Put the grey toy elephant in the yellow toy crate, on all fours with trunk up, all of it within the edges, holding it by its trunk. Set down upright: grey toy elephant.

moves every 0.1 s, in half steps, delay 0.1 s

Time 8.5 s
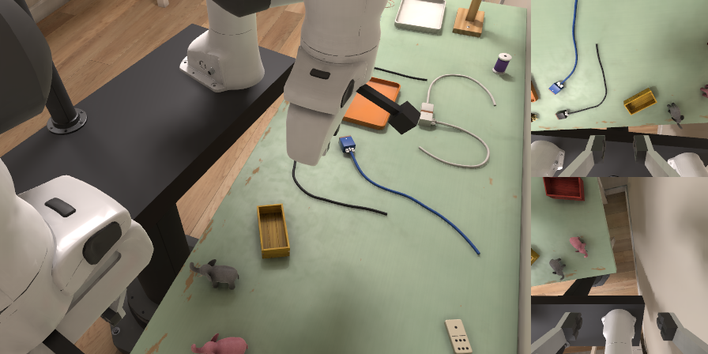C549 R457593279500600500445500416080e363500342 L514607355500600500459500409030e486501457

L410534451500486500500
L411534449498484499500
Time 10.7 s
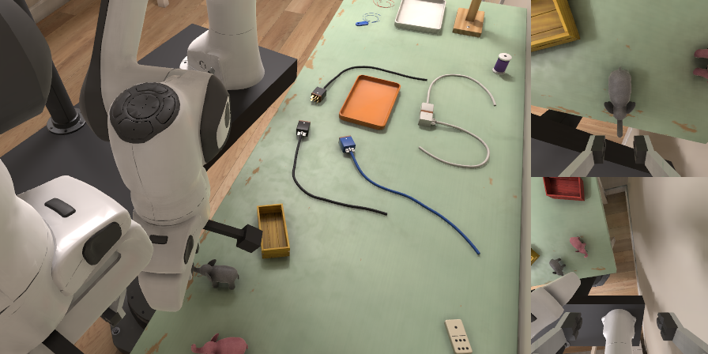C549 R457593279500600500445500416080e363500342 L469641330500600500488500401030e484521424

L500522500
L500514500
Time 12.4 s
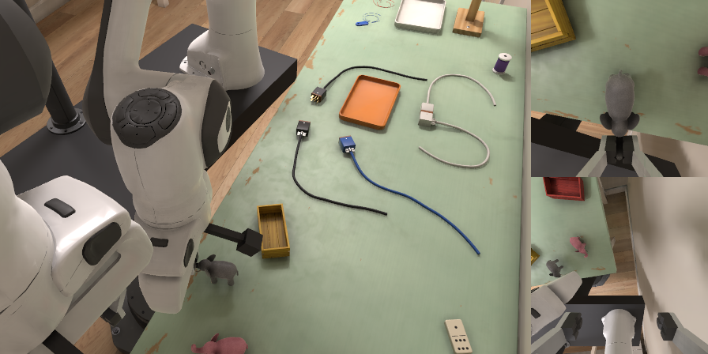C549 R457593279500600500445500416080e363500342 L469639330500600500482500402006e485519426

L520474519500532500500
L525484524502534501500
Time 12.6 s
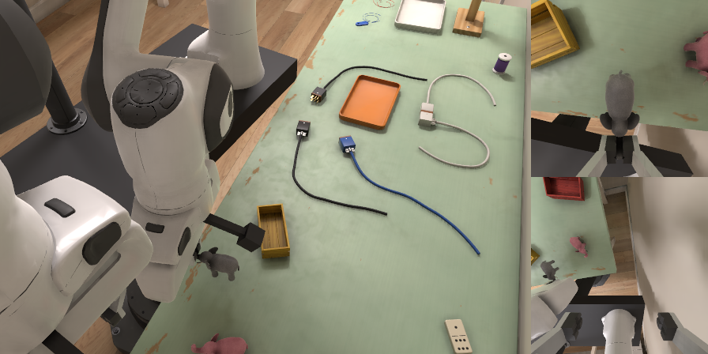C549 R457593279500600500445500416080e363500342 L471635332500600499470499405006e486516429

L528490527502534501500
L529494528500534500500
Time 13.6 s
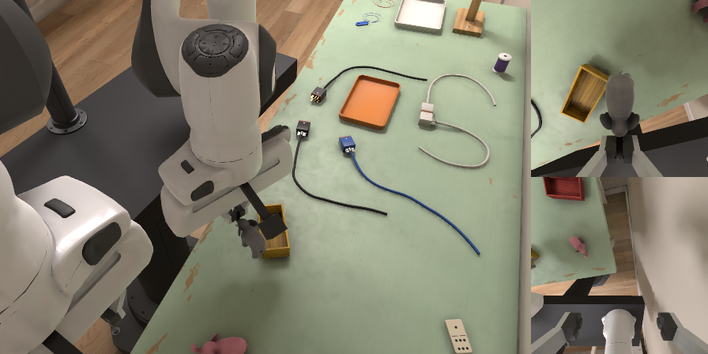C549 R457593279500600500445500416080e363500342 L487633347500600500416500445006e491509440

L529500528500532500500
L529502528500532500500
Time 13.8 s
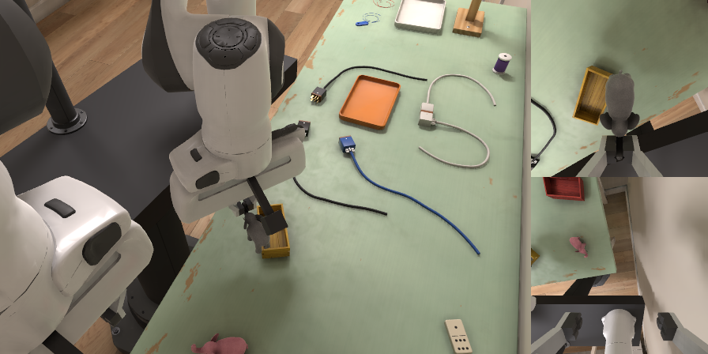C549 R457593279500600500445500416080e363500342 L490633351500600500410500457006e492508443

L528502527501532498500
L525504524501530498500
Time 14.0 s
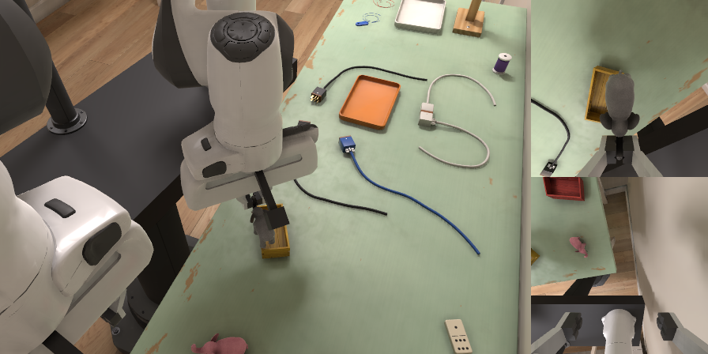C549 R457593279500600500445500416080e363500342 L494633354500600500405500469006e492508444

L524506521500526500500
L519510517500520500500
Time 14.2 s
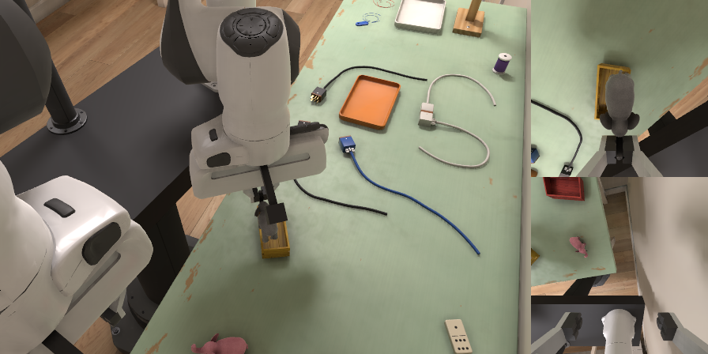C549 R457593279500600500445500416080e363500342 L496634356500600500402500480006e493507446

L514512513500514500500
L508510508
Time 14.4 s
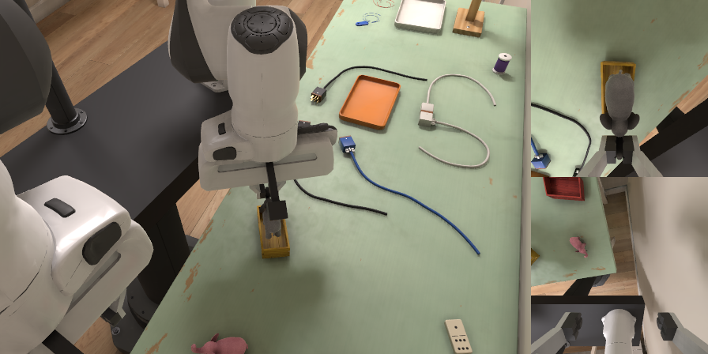C549 R457593279500600500445500416080e363500342 L498635358500600500401500488006e494507446

L503506503500502500500
hold
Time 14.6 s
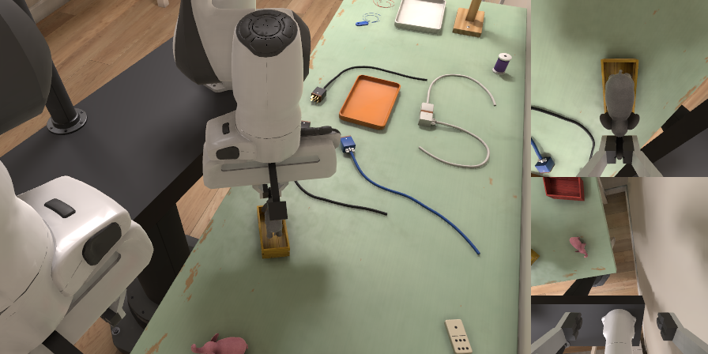C549 R457593279500600500445500416080e363500342 L499636359500600500401500489006e494507445

hold
hold
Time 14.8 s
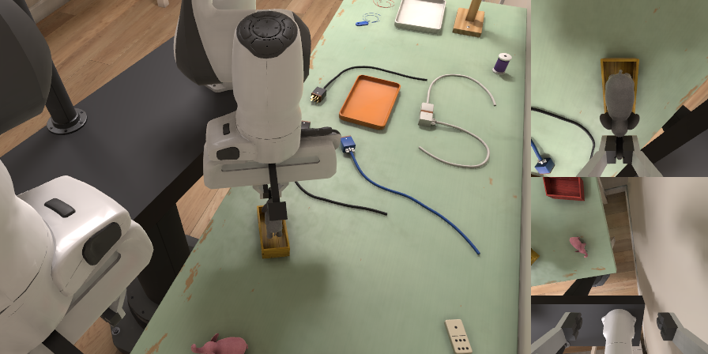C549 R457593279500600500445500416080e363500342 L499636359500600500401500490006e494507445

L500508500
L500516500
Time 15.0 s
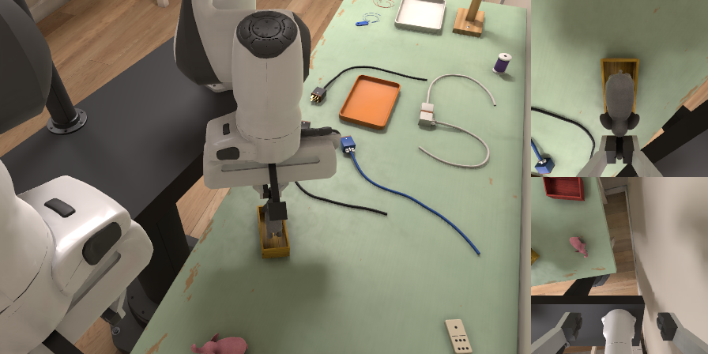C549 R457593279500600500445500416080e363500342 L499637359500600500401500490006e495508445

L500524500
L500528500
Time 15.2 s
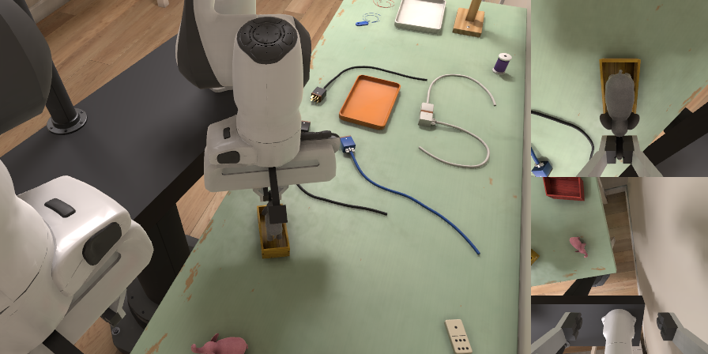C549 R457593279500600500445500416080e363500342 L499639359500600500401500490006e496509443

L498524499
L498518499
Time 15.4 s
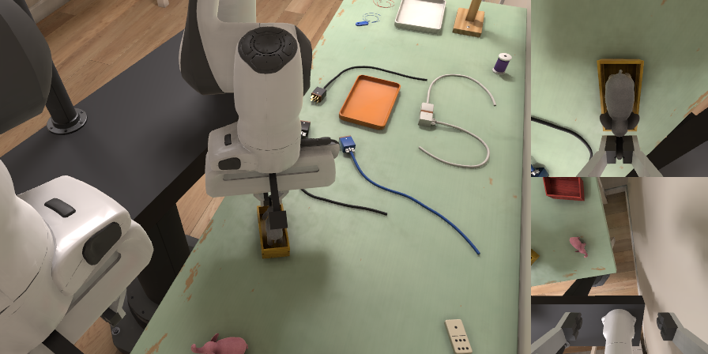C549 R457593279500600500445500416080e363500342 L499642359500600500401500490006e497510441

L500510500
L500506500
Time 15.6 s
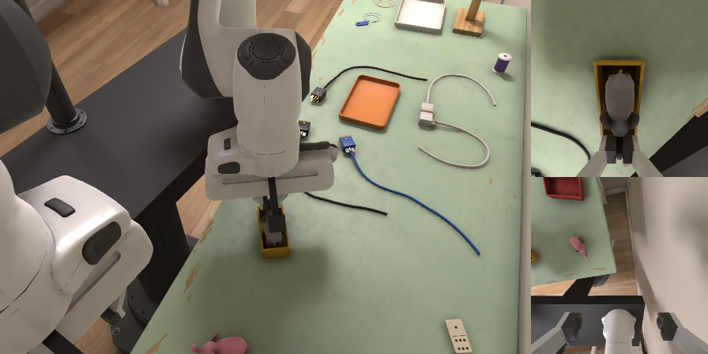C549 R457593279500600500445500416080e363500342 L499643359500600500401500490006e497511440

hold
L500500500
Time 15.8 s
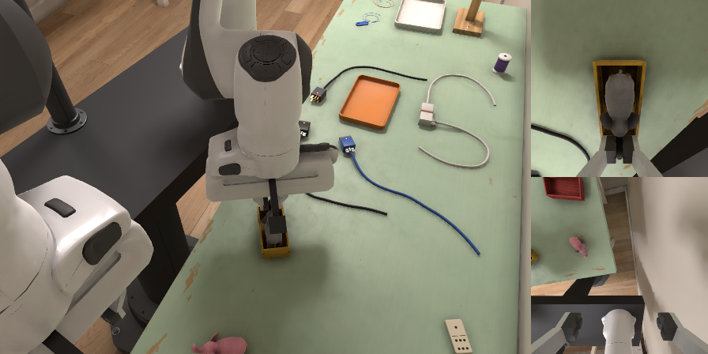C549 R457593279500600500445500416080e363500342 L499644358500600500401500490006e497511440

hold
hold
L500500500500500500524
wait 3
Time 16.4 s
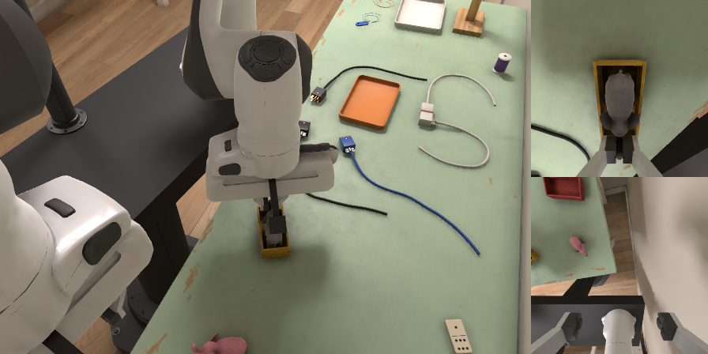C549 R457593279500600500445500416080e363500342 L499644359500600500401500490006e498511440

hold
hold
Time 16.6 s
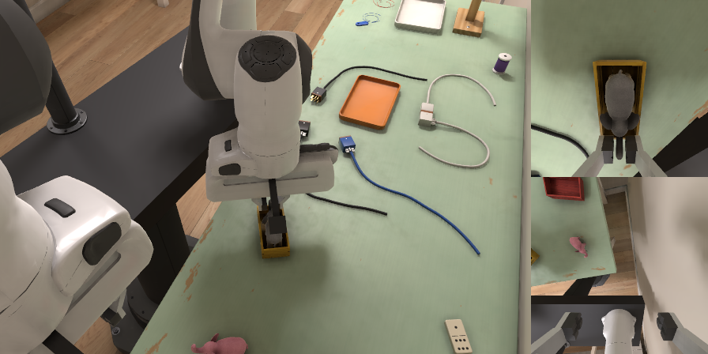C549 R457593279500600500445500416080e363500342 L499644359500600500401500490030e498511440

L500498500
L500490500
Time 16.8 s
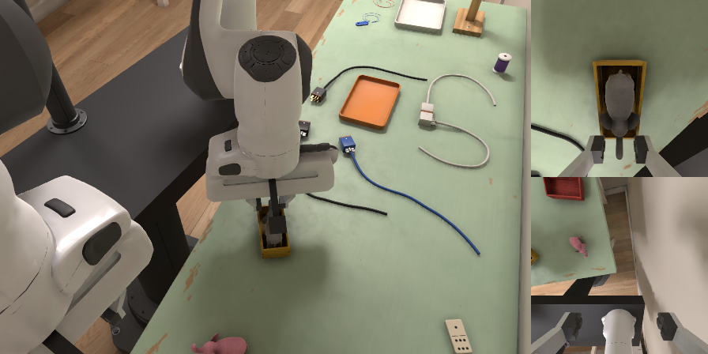C549 R457593279500600500445500416080e363500342 L499644359500600500401500490030e497511440

L500476500
L500454500
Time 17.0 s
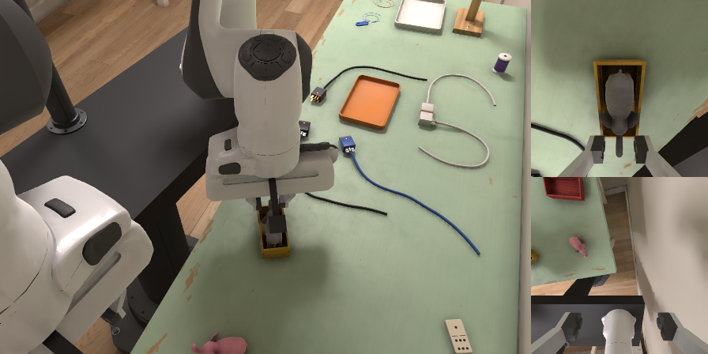C549 R457593279500600500445500416080e363500342 L499642359500600500401500490030e496510442

L500434500
L500422500
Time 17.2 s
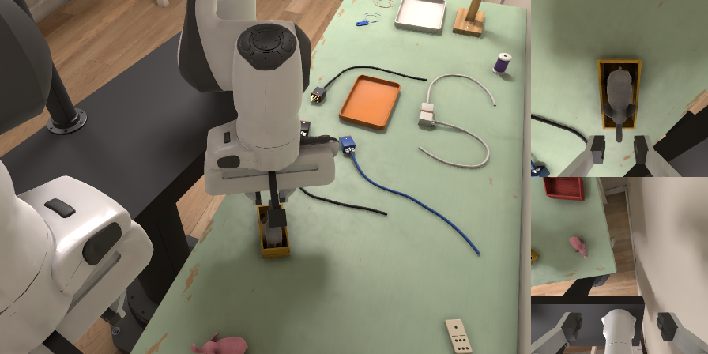C549 R457593279500600500445500416080e363500342 L499636359500600499401500490030e493507447

L501420498
L500430500
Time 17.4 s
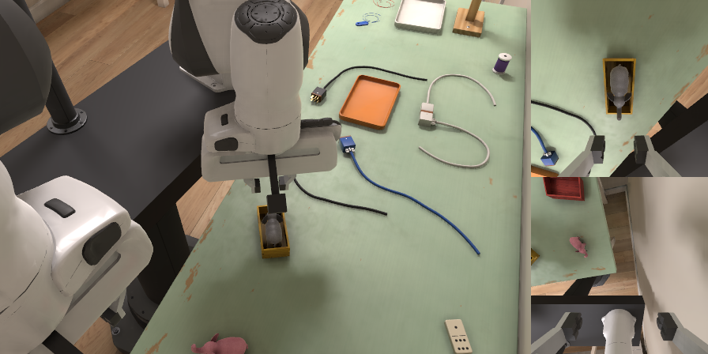C549 R457593279500600500445500416080e363500342 L499627359500600499401500490030e489504452

L500442500
L500464500
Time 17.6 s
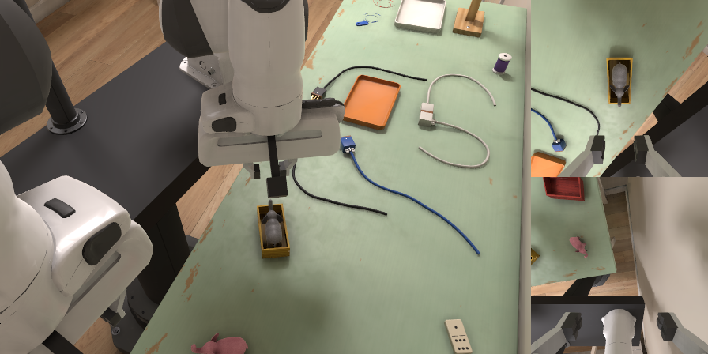C549 R457593279500600500445500416080e363500342 L499620359500600499401500490030e486502456

L501482498
hold
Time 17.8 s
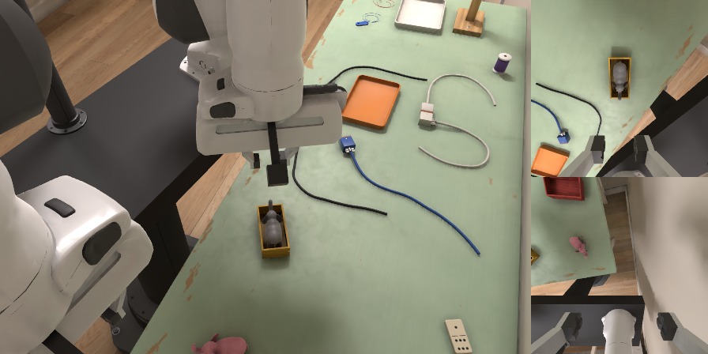C549 R457593279500600500445500416080e363500342 L499617359500600499401500490030e485501457

L500498500
hold
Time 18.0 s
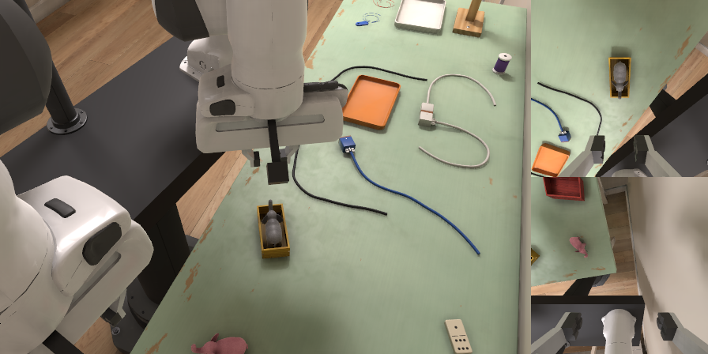C549 R457593279500600500445500416080e363500342 L499616359500600500401500490030e485501457

hold
hold
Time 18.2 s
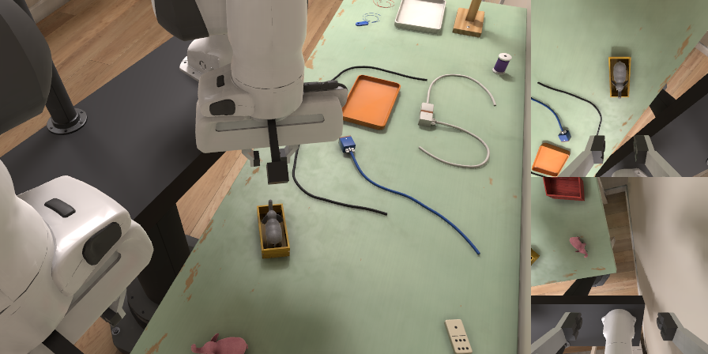C549 R457593279500600500445500416080e363500342 L499616359500600500401500490030e485501457

hold
hold
